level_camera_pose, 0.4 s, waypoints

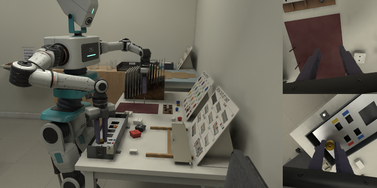R -177 504 1043, 0 100 0, 78 0 63, 24. L 27 429 1674, 0 100 0, -10 0 -100, 50. Base. Camera 579, 0 26 97, 100 -1 0
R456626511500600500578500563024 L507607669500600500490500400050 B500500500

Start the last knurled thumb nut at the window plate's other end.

R456627511500600499577500563000
